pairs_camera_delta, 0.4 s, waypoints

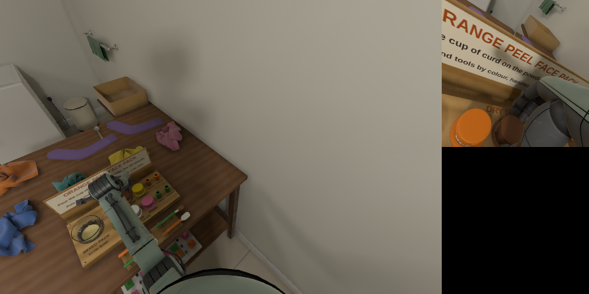R -432 217 865, 1 72 70, -31 -66 68, 48, tips 20 22 149, 32 89 150, 8 89 150, -13 51 68. Base. Head 0 44. Camera 814, 0 -72 -70

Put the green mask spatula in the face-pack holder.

rotation rx=-0.4 ry=-0.1 rz=+0.1 grip=+8 thumb thumb_x=-1 thumb_y=-3 thumb_z=+0 index index_x=+0 index_y=+4 index_z=+0 middle middle_x=+0 middle_y=+5 middle_z=+0 ring ring_x=+0 ring_y=-2 ring_z=+11 | base forward=+0 left=+0 turn_left=+0.0
